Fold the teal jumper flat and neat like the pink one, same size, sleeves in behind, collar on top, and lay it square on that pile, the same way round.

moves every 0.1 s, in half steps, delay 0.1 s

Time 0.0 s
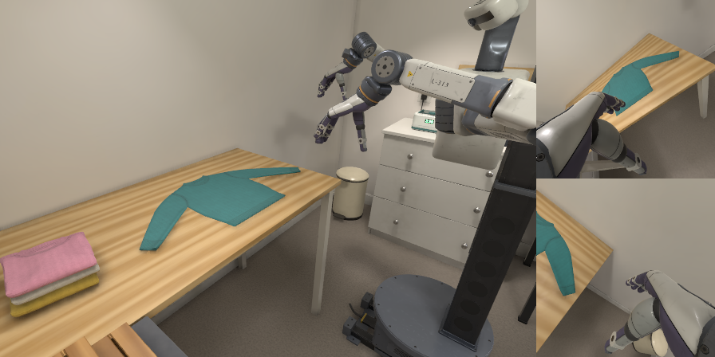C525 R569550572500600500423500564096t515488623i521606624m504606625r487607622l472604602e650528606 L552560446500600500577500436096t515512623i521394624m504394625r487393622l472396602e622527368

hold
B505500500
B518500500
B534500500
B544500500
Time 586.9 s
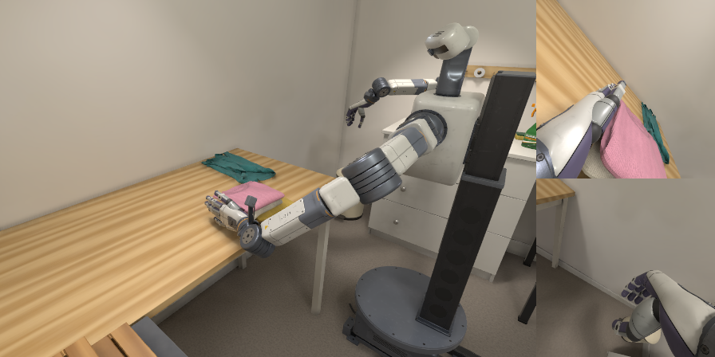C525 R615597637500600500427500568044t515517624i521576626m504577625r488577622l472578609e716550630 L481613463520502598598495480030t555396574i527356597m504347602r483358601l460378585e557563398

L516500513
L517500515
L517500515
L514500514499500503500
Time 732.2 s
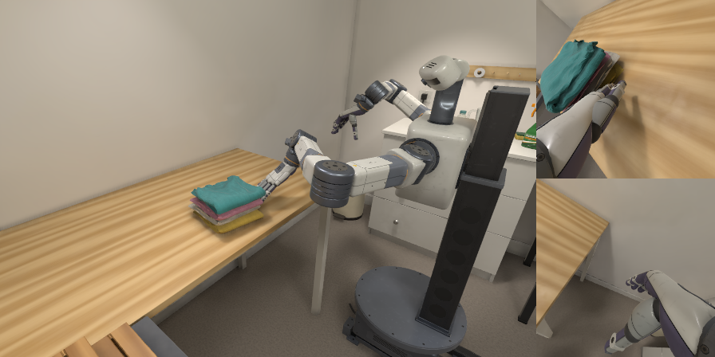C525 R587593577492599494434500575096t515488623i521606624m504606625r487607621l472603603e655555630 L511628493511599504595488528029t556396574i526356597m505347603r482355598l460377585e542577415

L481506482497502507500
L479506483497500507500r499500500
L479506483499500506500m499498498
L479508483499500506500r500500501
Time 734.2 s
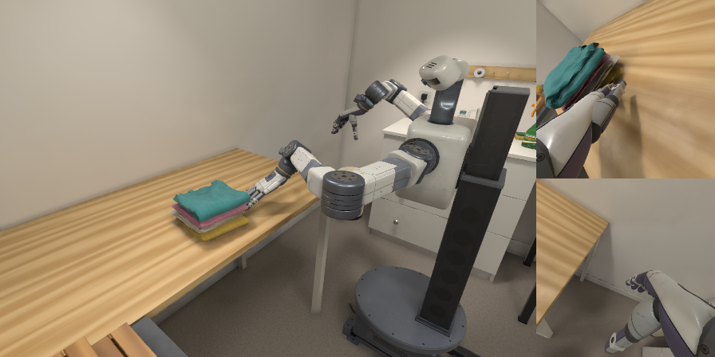C525 R587593577492599494434499575096t515488623i521606624m504606625r487607621l472603603e655555630 L500632484500600500596500526030t556396574i526356597m504347603r483358601l460377585e546580410

Lm500499499
hold
Lm500497496
Lm500498498
hold
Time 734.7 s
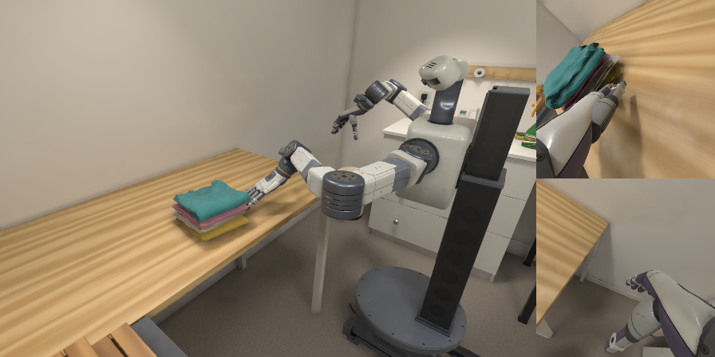C525 R587593577492599494434499575096t515488623i521606624m504606625r487607621l472603603e655555630 L500632484500600500596500527029t556396574i526356597m505347603r483358601l460377585e546580410

hold
Lm500499498
hold
Lm500498497
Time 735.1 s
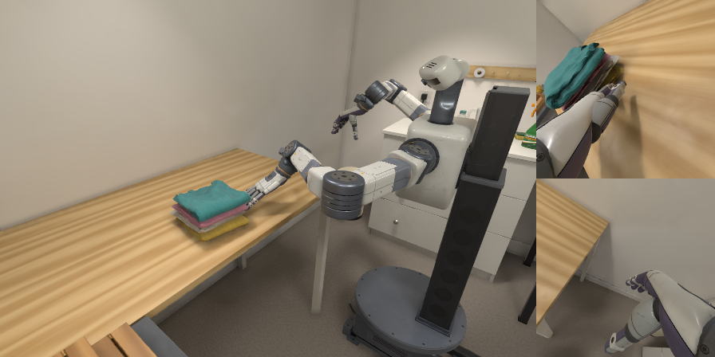C525 R588593577492599494434499575096t515488623i521606624m504606625r487607621l472603603e655555630 L500632484500600500596500527030t556396574i526356597m505347602r483358601l460377585e546580410

Lm499499498
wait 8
Lm500499500
hold
Lm499500500
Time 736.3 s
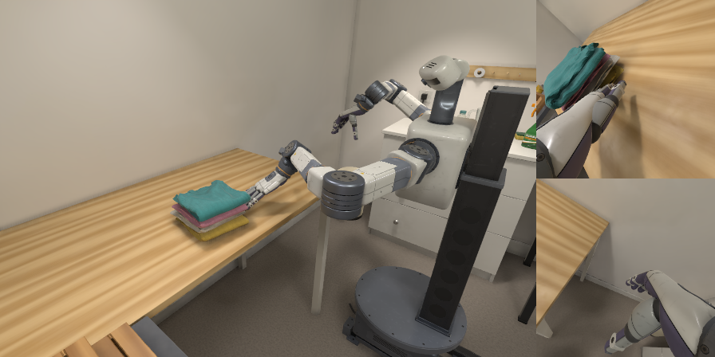C525 R588593577492599494434499575096t515488623i521606624m504606625r487607621l472603603e655555630 L500632484500600500596500526030t556396574i526356597m505347602r483358601l460377585e546580410

Lm499499499
hold
hold
Lm499500499
hold
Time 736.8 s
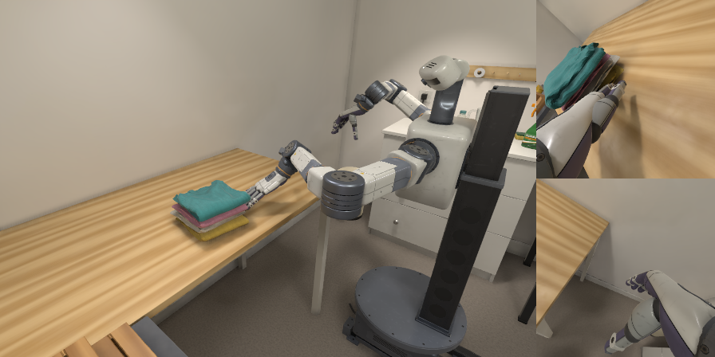C525 R587593577492599494434499575096t515488623i521606624m504606625r487607621l472603603e655555630 L500632484500600500596500526030t556396574i526356597m504347603r483358601l460377585e546580410

Lm500499498
Lm500499499
hold
hold
Lm500499499
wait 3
Lm500498498
hold
hold
Lm500498497
hold
hold
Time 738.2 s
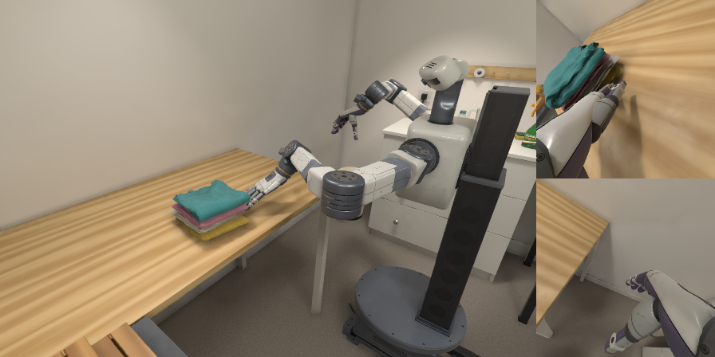C525 R587593577492599494434499575096t515488623i521606624m504606625r487607621l472603603e655555630 L500632484500600500596500526030t556396574i526356597m504347602r483358601l460377585e546580410

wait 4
Lm500499499
hold
hold
hold
L495500496
L487500492
L481500486
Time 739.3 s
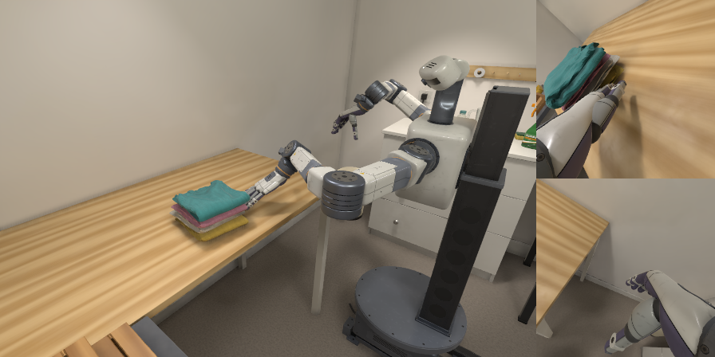C525 R588593577492599494434499575096t515488623i521606624m504606625r487607621l472603603e655555630 L499632484500600500596500526030t556396574i526356597m505347602r483358601l460377585e546580410

L478500481
L474500479m499499499
L471500478m498499499
L470500479500500500500
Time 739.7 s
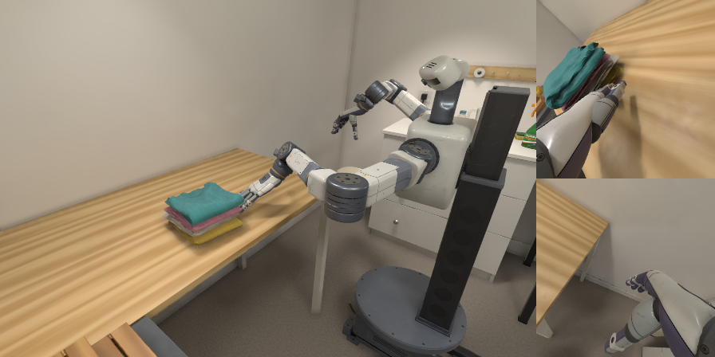C525 R588593577492599494434499575096t515488623i521606624m504606625r487607621l472603603e655555630 L494632479500600500596500526030t556396574i526356597m505347602r483358601l460377585e548581408

L470500477
L470500477
L470502477
L471502478500500500500
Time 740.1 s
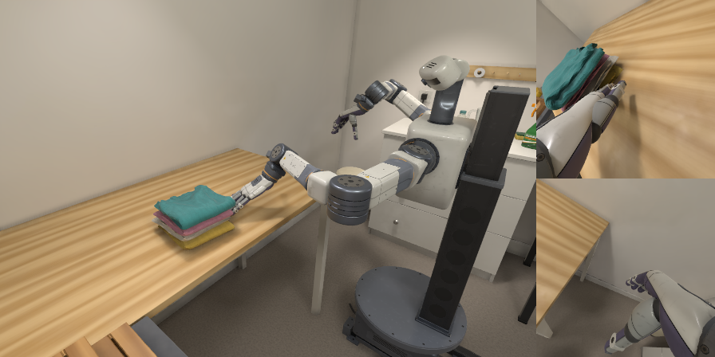C525 R588593577492599494434499575096t515488623i521606624m504606625r487607621l472603603e655555630 L487632475500600500597500526030t556396574i526356597m504346602r483358601l460377585e549581406

L471500478
L470500477
L470500477
L474500479
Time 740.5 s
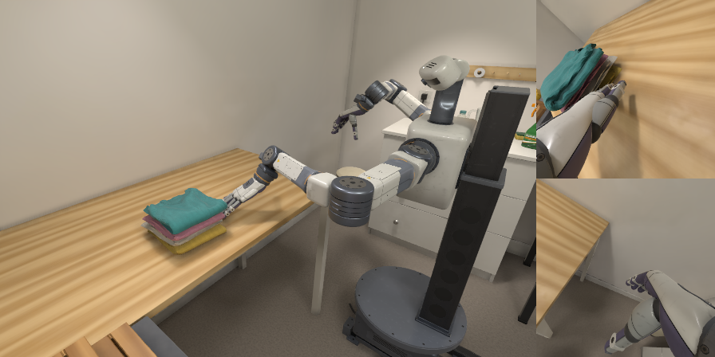C525 R588593577492599494434499575096t515488623i521606624m504606625r487607621l472603603e655555630 L481632470500600500597500526030t556396574i526356597m504346602r483358601l460377585e550582405

L476500482
L480500484
L485500488r499497497
L491500494
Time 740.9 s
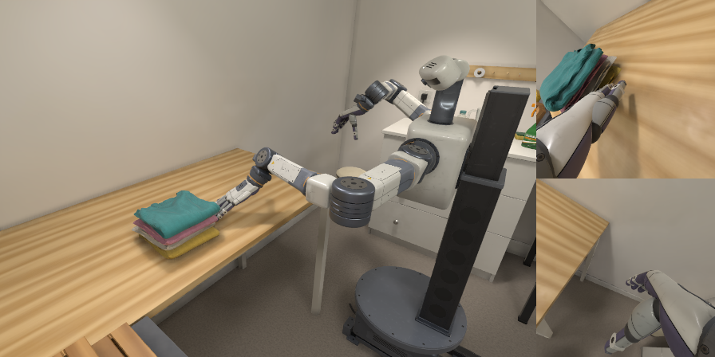C525 R587593577492599494434499575096t515488623i521606624m504606625r487607621l472603603e655555630 L477632466500600500597500526030t556396574i526356597m504346602r483358601l460377585e550582405

Lr499497496
L500500500m501501501
hold
Lr499498496
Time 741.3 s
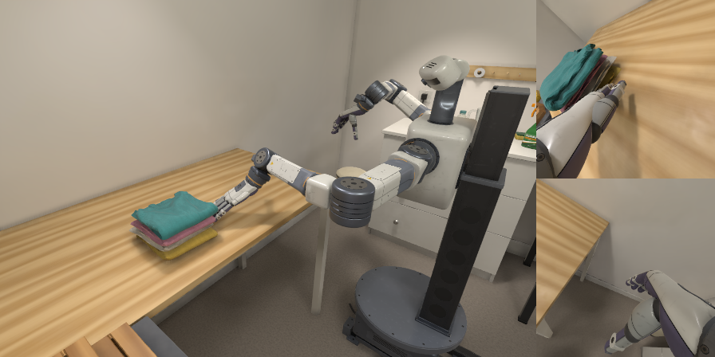C525 R587593577492599494434499575096t515488623i521606624m504606625r487607621l472603603e655555630 L477632466500600500597500526030t556396574i526356597m504347602r483356599l460377585e550582405

hold
Lr499498496
Lr500499498
hold
Lr499498499
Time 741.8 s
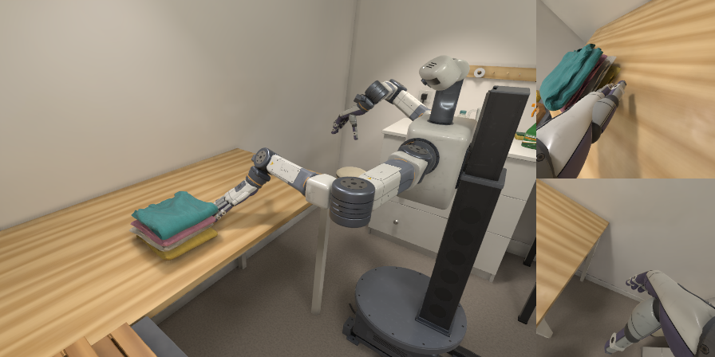C525 R587593577492599494434499575096t515488623i521606624m504606625r487607621l472603603e655555630 L477632466500600500597500526030t556396574i526356597m504347602r483356596l460377585e550582405

hold
Lr499499499
Lr500499500
hold
Lr499499499
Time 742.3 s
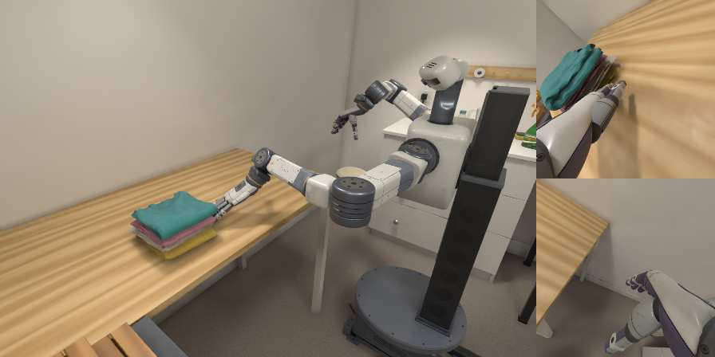C525 R587593577492599494434499575096t515488623i521606624m504606625r487607621l472603603e655555630 L477632466500600500597500526030t556396574i526356597m504347602r482355597l460377585e550582405

Lr499498498
Lr499499498
Lr500499499
Lr500498497
Lr500498497
Lr500498497
Lr500498498
hold
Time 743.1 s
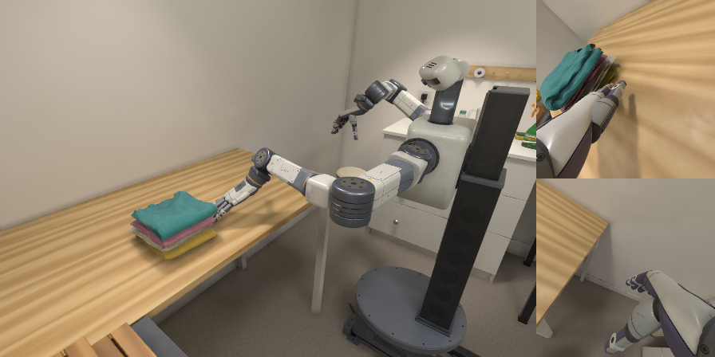C525 R587593577492599494434499575096t515488623i521606624m504606625r487607621l472603603e655555630 L476632466500600500597500526030t556396574i526356597m504347602r482356599l460377585e550582405

hold
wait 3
Lr500499498
hold
hold
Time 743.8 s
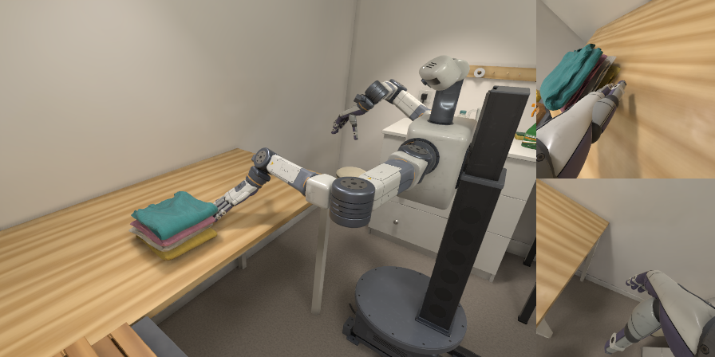C525 R587593577492599494434499575096t515488623i521606624m504606625r487607621l472603603e655555630 L477632466500600500597500526030t556396574i526356597m504347602r482355597l460377585e550582405

Lr500500499
hold
hold
Lr500500501
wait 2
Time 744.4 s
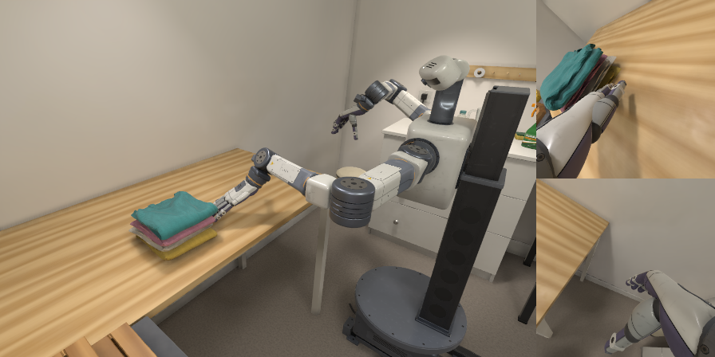C525 R587593577492599494434499575096t515488623i521606624m504606625r487607621l472603603e655555630 L477632466500600500597500526030t556396574i526356597m504347602r482355597l460377585e550582405

hold
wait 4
L507500503
L512500504
L517500496
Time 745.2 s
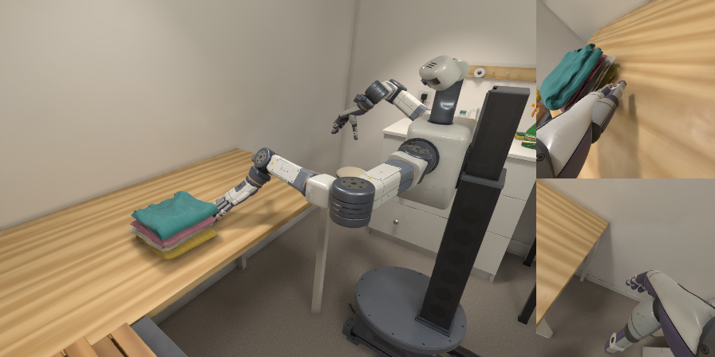C525 R587593577492599494434500575096t515488623i521606624m504606625r487607621l472603603e655555630 L477632466500600500597500526030t556396574i526356597m504347602r483355598l460377585e551582405

L517500489
L507500481
L493500478
L484502479
